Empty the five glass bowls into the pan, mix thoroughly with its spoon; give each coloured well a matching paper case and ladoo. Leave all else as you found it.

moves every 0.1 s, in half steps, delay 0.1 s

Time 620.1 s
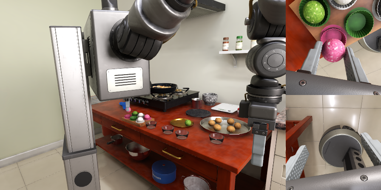C512 R566560345500600501443501418092e547450301 L470594555500600500497500400039e428493586

hold
L497512500
L497524500
L500536500
L500542500
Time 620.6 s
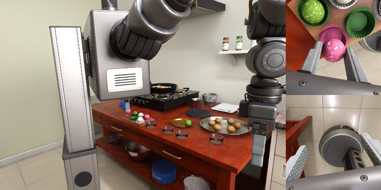C512 R566560345500600501443501418092e547450301 L470597555500600500497500400039e430495587

L500538500500500497500
L500526500500500497511
L499514499
L499504499
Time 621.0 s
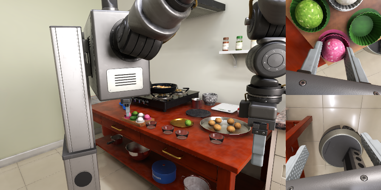C512 R566560345500600501443501418092e547450301 L470604555500600500497500400042e432496587

hold
hold
hold
hold
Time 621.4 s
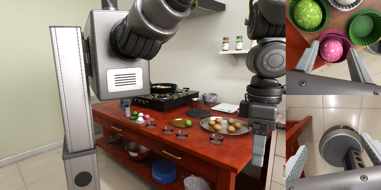C512 R566560345500600501443501418092e547450301 L469604555501600500496500400050e432496587

L500488500499498501500
L503472500
L513450499499496501500
L530438497500492500500
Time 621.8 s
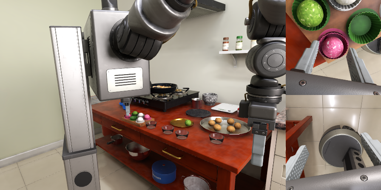C512 R566560345500600501443501418092e547450301 L471598555500600500498500400050e430495587

L562456496500482500500
L592484496500474503500
L611500495500472503500
L612504494500470500500
